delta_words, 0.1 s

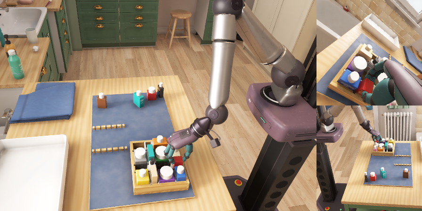R 120 780 655, 0 100 -1, -99 0 -13, 28, tips 14 26 124, 24 68 125, 6 68 125, -10 43 56, -22 42 51. Base. Camera 872, 4 63 78, 100 -6 0

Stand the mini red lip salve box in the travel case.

R right 0 close 15t501507499i499496499m500497499r500500501l500500500 B500500500
